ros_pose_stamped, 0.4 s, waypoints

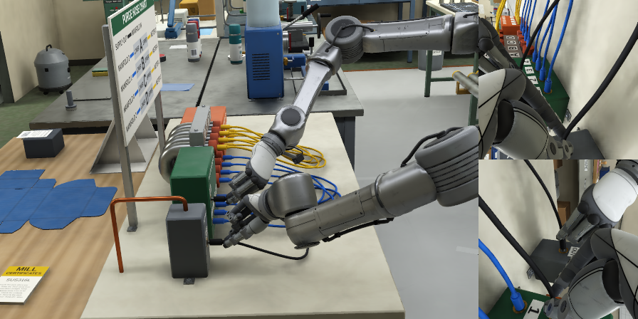R 783 33 109, 78 -1 -63, -2 100 -4, 0, tips 17 39 134, 18 61 136, 7 47 81, -11 43 71. L 782 176 74, 74 4 -67, -1 100 5, 0, tips 17 -38 134, 17 -62 135, 7 -47 80, -11 -44 71. Base. Camera 679 1325 724, 6 -93 -37, -100 -4 -5
right_pose: {position: {x: 0.7826, y: 0.0326, z: 0.1092}, orientation: {x: -0.017, y: 0.902, z: -0.014, w: 0.432}}
right_gripper: {position: 0.0000}
right_thumb: {thumb_x: 0.0166, thumb_y: 0.0392, thumb_z: 0.1345}
right_index: {index_x: 0.0175, index_y: 0.0613, index_z: 0.1356}
right_middle: {middle_x: 0.0071, middle_y: 0.0467, middle_z: 0.0805}
right_ring: {ring_x: -0.0112, ring_y: 0.0431, ring_z: 0.0710}
left_pose: {position: {x: 0.7815, y: 0.1758, z: 0.0744}, orientation: {x: 0.005, y: 0.913, z: 0.023, w: 0.408}}
left_gripper: {position: 0.0000}
left_thumb: {thumb_x: 0.0165, thumb_y: -0.0384, thumb_z: 0.1341}
left_index: {index_x: 0.0172, index_y: -0.0617, index_z: 0.1354}
left_middle: {middle_x: 0.0069, middle_y: -0.0467, middle_z: 0.0802}
left_ring: {ring_x: -0.0109, ring_y: -0.0438, ring_z: 0.0711}
base: {forward: 0.0000, left: 0.0000, turn_left: 0.000}

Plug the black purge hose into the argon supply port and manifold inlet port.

right_pose: {position: {x: 0.7887, y: 0.0318, z: 0.1097}, orientation: {x: -0.017, y: 0.901, z: -0.014, w: 0.432}}
right_thumb: {thumb_x: 0.0172, thumb_y: 0.0443, thumb_z: 0.1340}
right_index: {index_x: 0.0179, index_y: 0.0530, index_z: 0.1351}
right_middle: {middle_x: 0.0071, middle_y: 0.0468, middle_z: 0.0807}
right_ring: {ring_x: -0.0112, ring_y: 0.0431, ring_z: 0.0711}
left_pose: {position: {x: 0.7878, y: 0.1767, z: 0.0746}, orientation: {x: 0.005, y: 0.913, z: 0.023, w: 0.408}}
left_thumb: {thumb_x: 0.0176, thumb_y: -0.0429, thumb_z: 0.1342}
left_index: {index_x: 0.0183, index_y: -0.0556, index_z: 0.1356}
left_middle: {middle_x: 0.0069, middle_y: -0.0468, middle_z: 0.0803}
left_ring: {ring_x: -0.0109, ring_y: -0.0438, ring_z: 0.0713}
